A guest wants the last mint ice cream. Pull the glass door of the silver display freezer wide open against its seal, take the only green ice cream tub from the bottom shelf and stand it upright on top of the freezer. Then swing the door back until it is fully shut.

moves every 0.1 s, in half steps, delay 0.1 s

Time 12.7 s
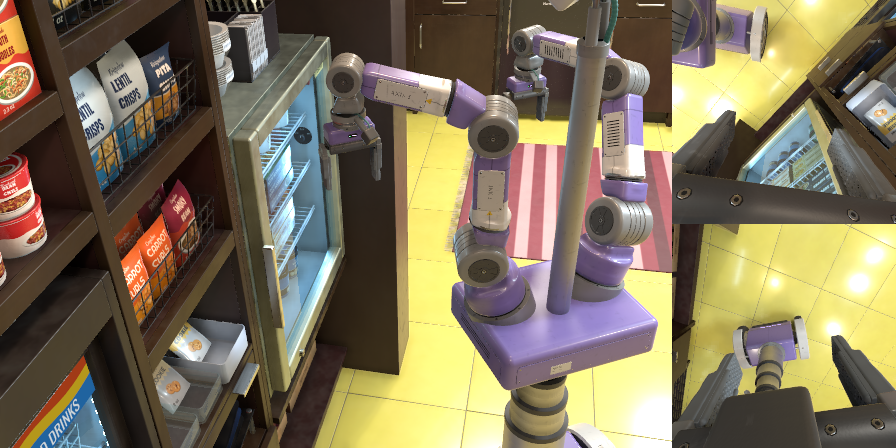C533 R618725705500600500596500528094e656670641 L498690575500600500404500472094e567657564

hold
R500504500 L500504500
R500518500e500518500 L500518500e500518500
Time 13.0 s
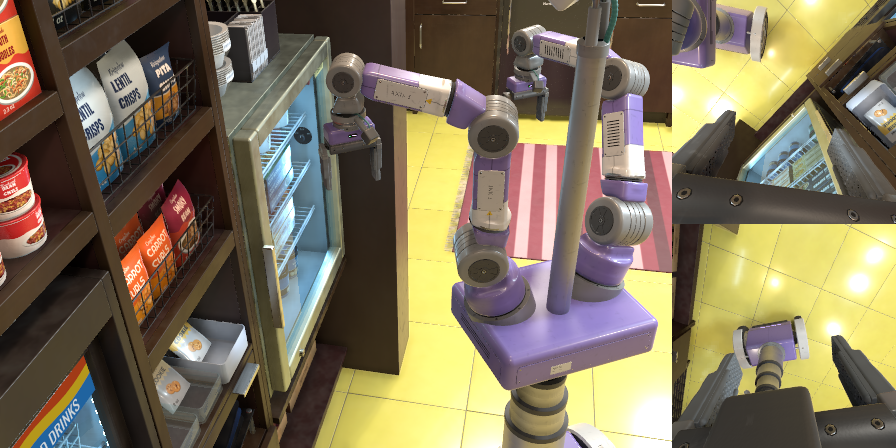C533 R618725705500600500596500528094e656670641 L498690575500600500404500472094e567657564

R500534500e500536500 L500534500e500536500
R500546500e500544500 L500544500e500544500
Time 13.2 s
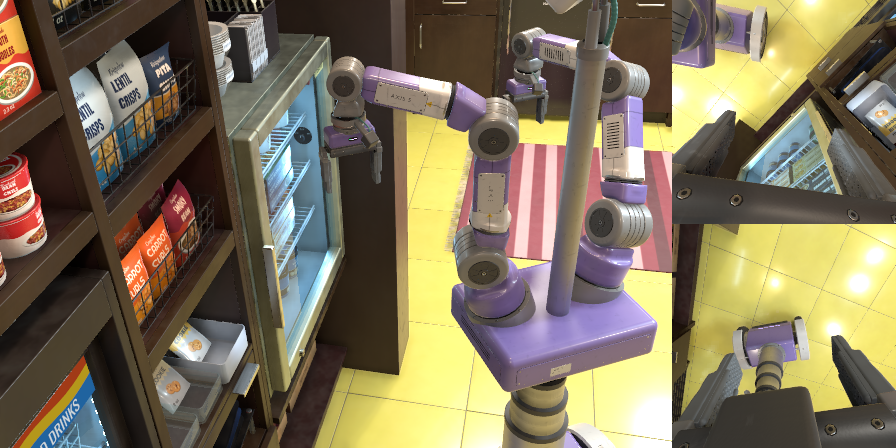C533 R618728705500600500596500528094e656672641 L498693574500600500404500472094e568659564

R500552500e500542500 L500552500e504542499
R500548500e500542500 L500550500e503542500
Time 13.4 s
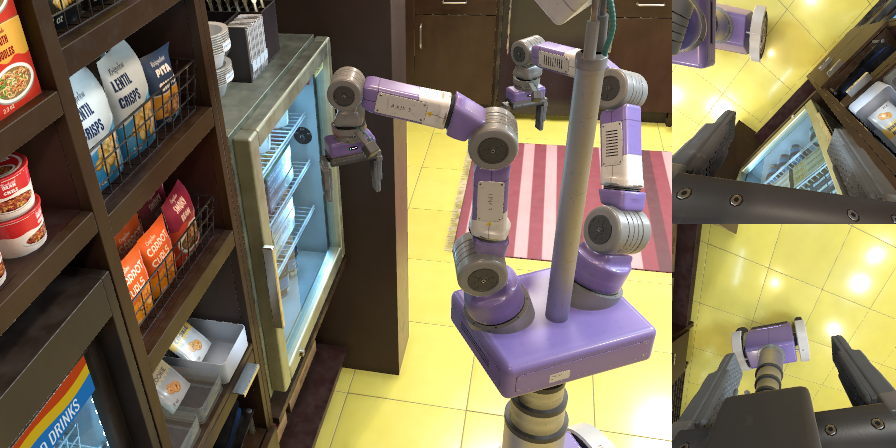C533 R618734705500600500596500528094e656677641 L498698575500600500404500472094e568663564

R500542500e500542500 L500542500e500542500
R500540500e500542500 L500538500e500542500
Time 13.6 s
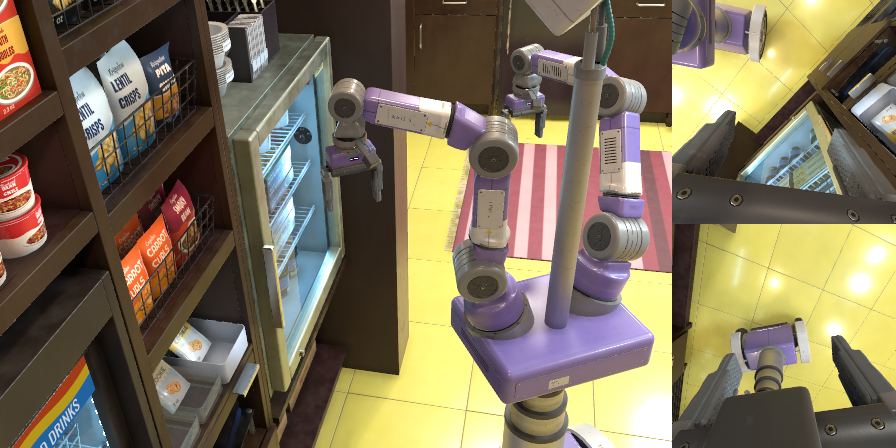C533 R618738705500600500596500528094e656681641 L498702574500600500404500472094e568668564

R500542500e500542500 L500540500e500542500
R500536500e500542500 L500536500e497542500
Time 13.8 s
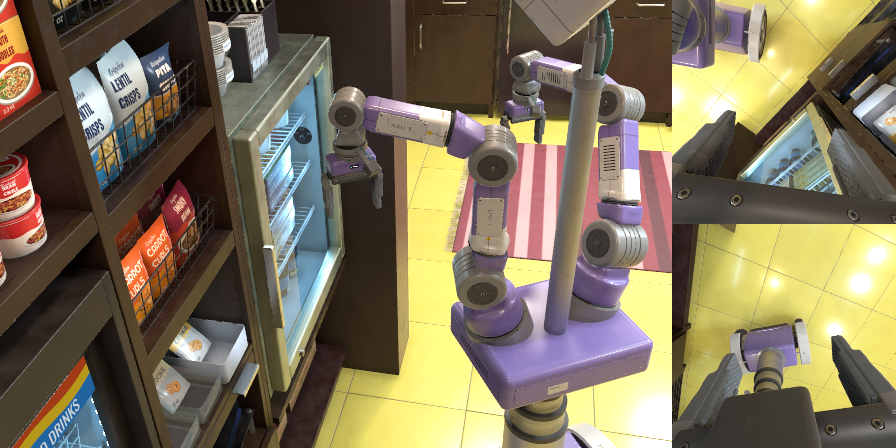C533 R618744705500600500596500528094e656686641 L498708574500600500404500472094e568673564

R500522500e500536500 L500524500e496536501
L500508500
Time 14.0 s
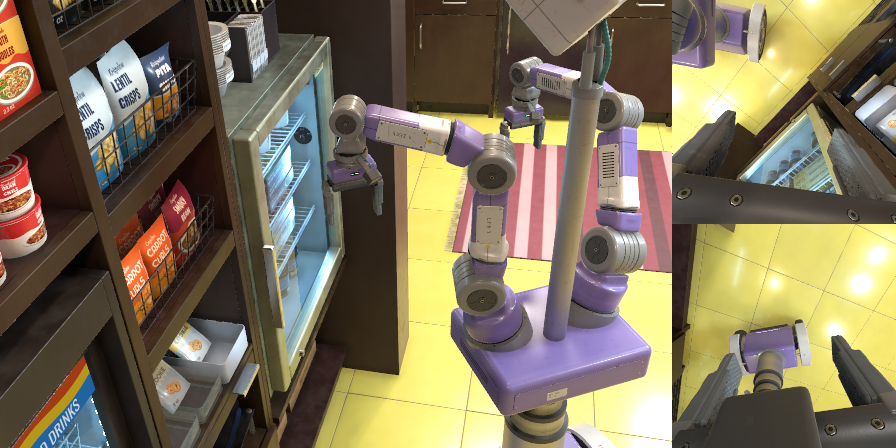C533 R618747705500600500596500528094e656691641 L498712574500600500404500472094e568678564

hold
hold
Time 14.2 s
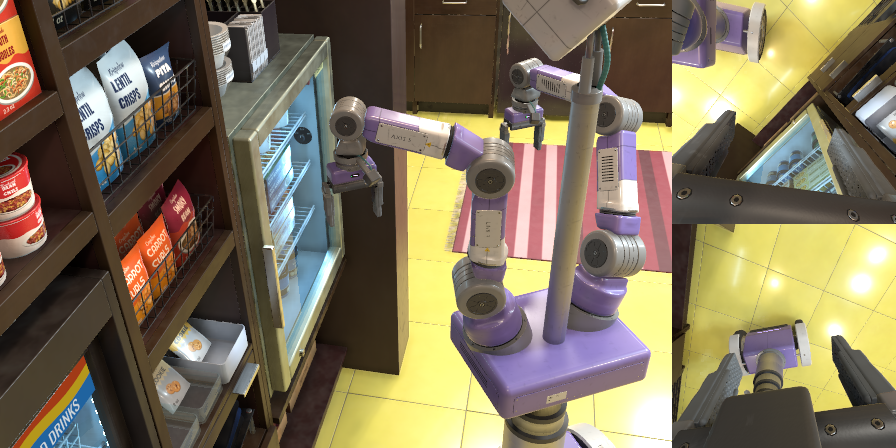C533 R618747705500600500596500528094e656693641 L498712575500600500404500472094e567680564

hold
hold
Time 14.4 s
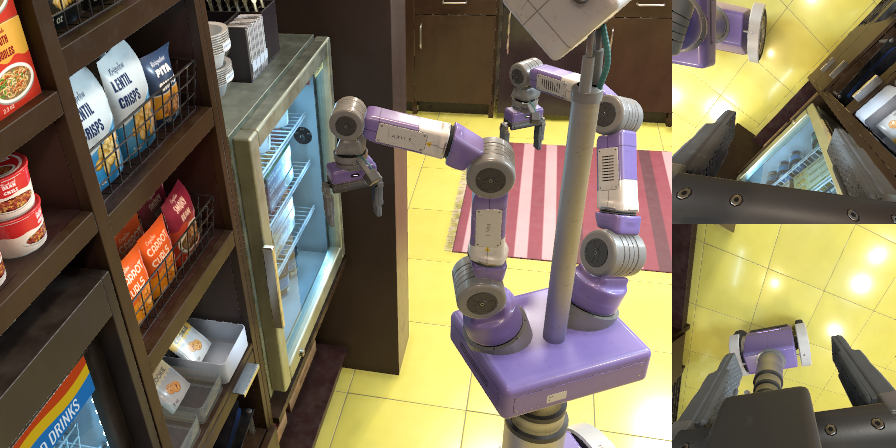C533 R618747705500600500596500528094e656693641 L498712574500600500404500472094e567680564

L491504492504498499486
L479508484510498500500
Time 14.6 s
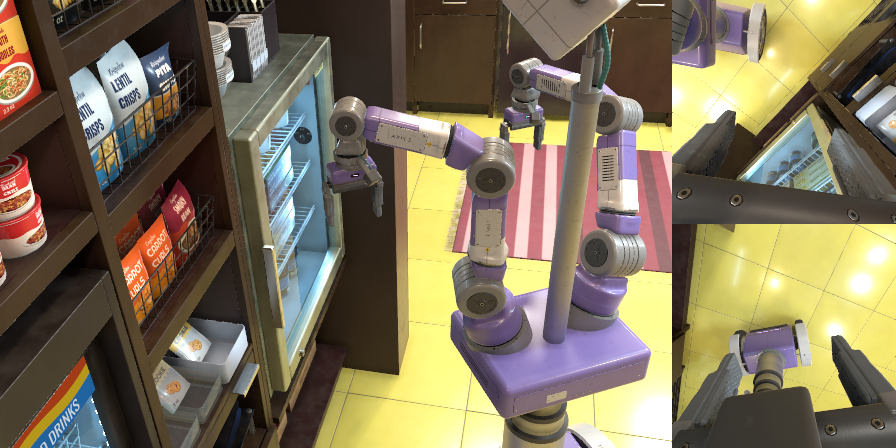C533 R618747705500600500596500528094e656693641 L498712575500600500404500472094e567680564

L458516467517494499500
L441522453524490498500
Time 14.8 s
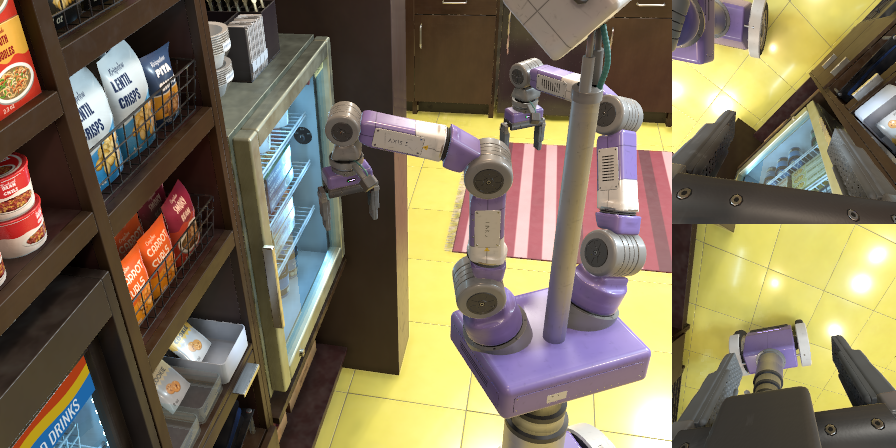C533 R618748705500600500596500528094e656693641 L496713573500600504404501471094e566680564

L425530450526486497500
L415536453523482497493
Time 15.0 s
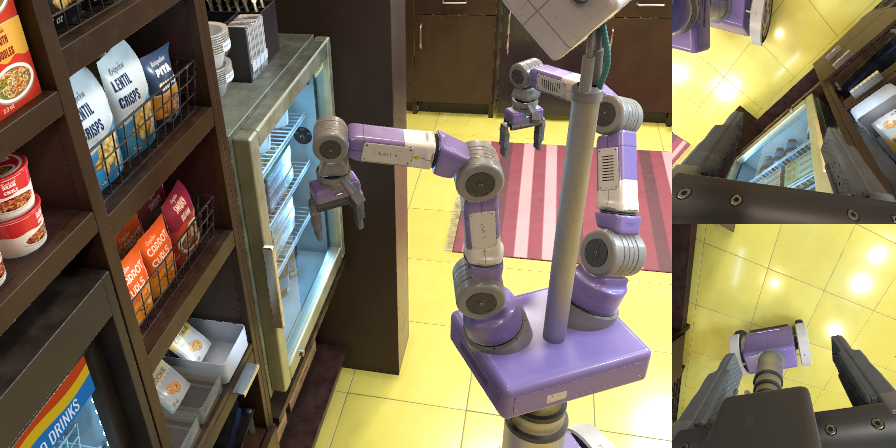C533 R618748705500600500596500528094e656693641 L488716566501599516406506467080e560680562

L408542467517480496500
L405546482512478493496
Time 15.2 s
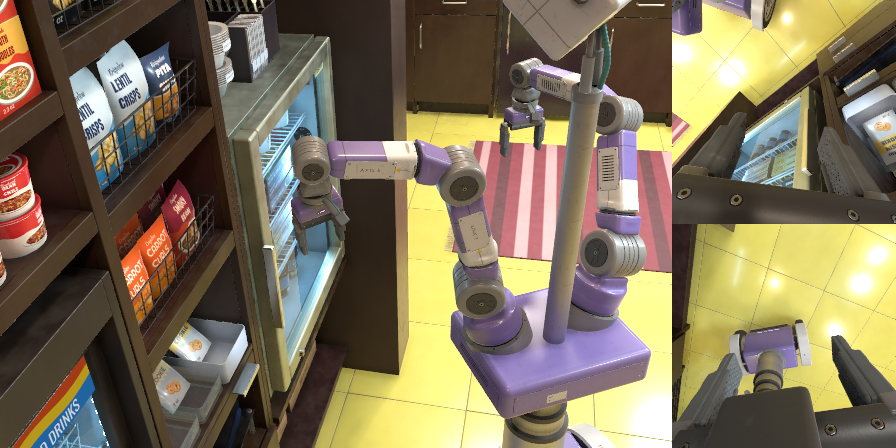C533 R618747705500600500596500528094e656693641 L480719562501597522408510462073e551682562

L406548502504476489500
L407550519497472490496
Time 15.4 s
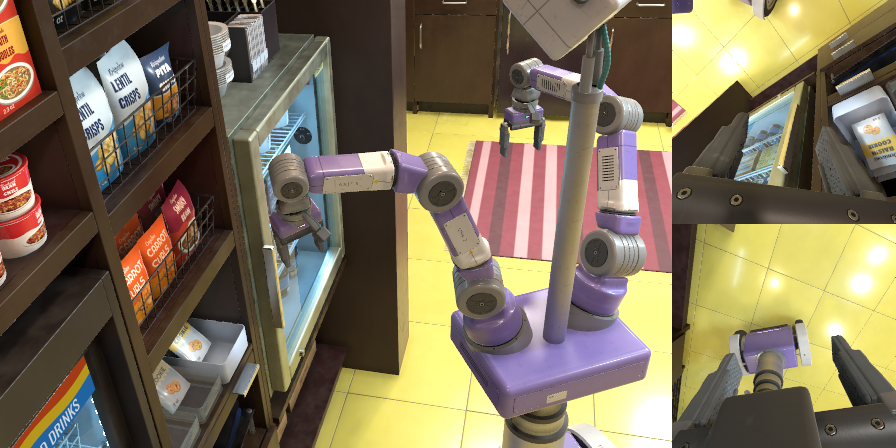C533 R618747705500600500596500528094e656693641 L467725560503596528413516453069e539685562

L420550538491470492500
L438546551486468493496
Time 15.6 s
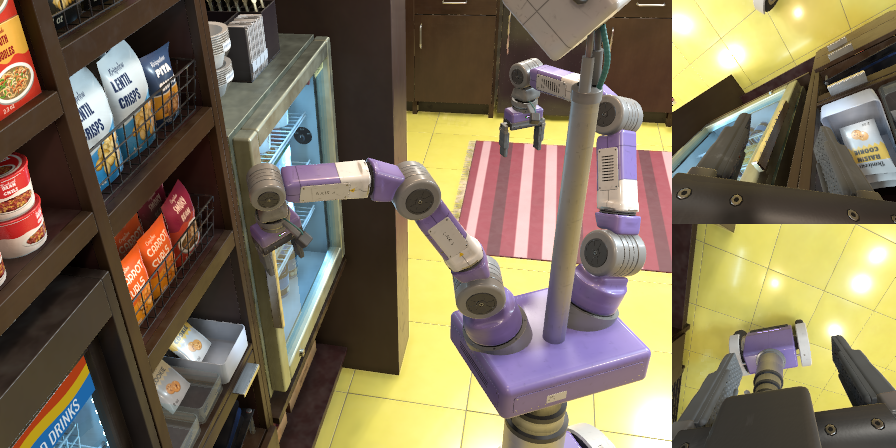C533 R617747705500600500596500528094e656693641 L459729562504596527418518446065e528689563

L457538558483466496500
L474532563482466500496
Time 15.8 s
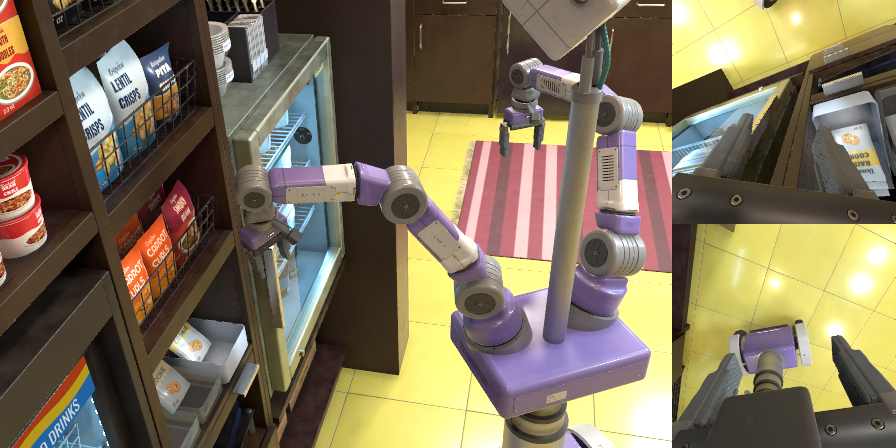C533 R617747705500600500596500528094e656693641 L451736569504598521428517433061e523692565

L495528563483466504500
L512524562485468510495
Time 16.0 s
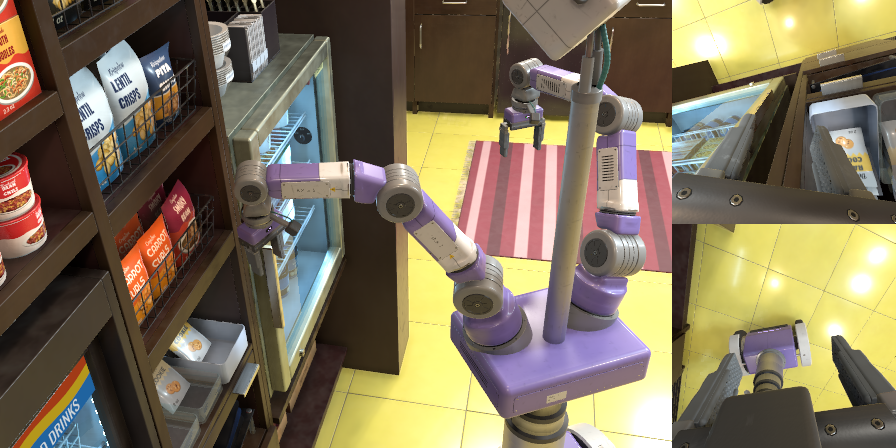C533 R617748705500600500596500528094e656693641 L449739576501599514437512423057e522693567

L524520558489468515500
L530522553494468518497
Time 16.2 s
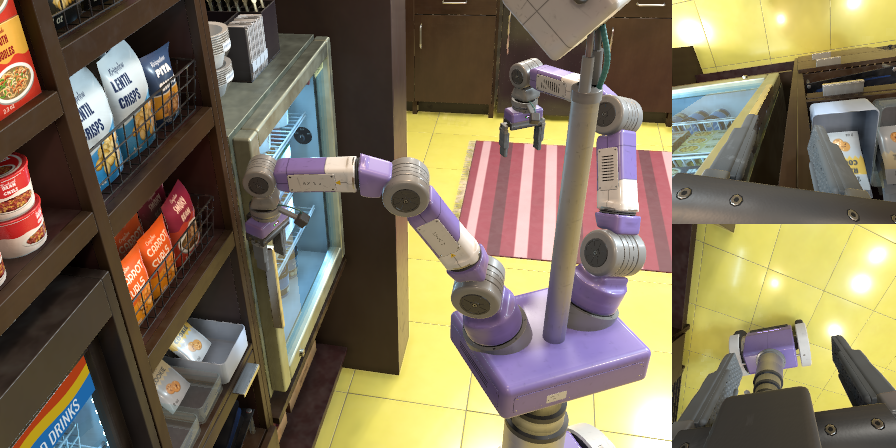C533 R618748705500600500596500528094e656693641 L451742583496600509446505416052e526690568

L527524545501470523500
L520524538506474526500
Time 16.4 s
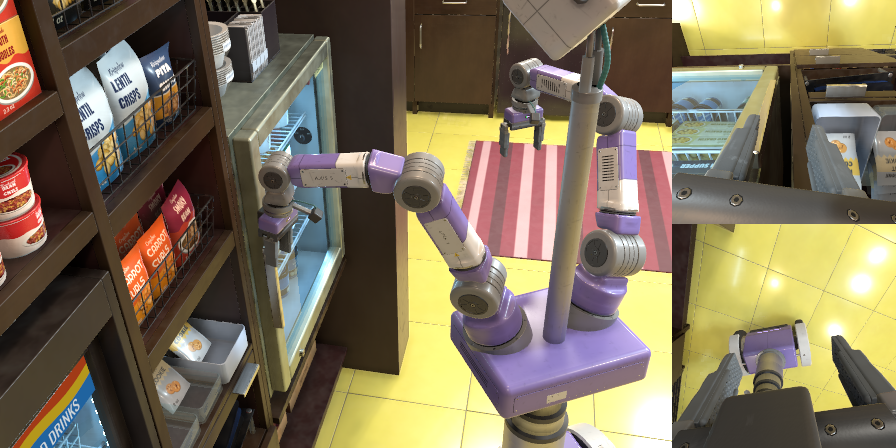C533 R618748705500600500596500528094e656693641 L454745588487599506457500410049e532687566

L508526532510478528500
L496528527513482528500
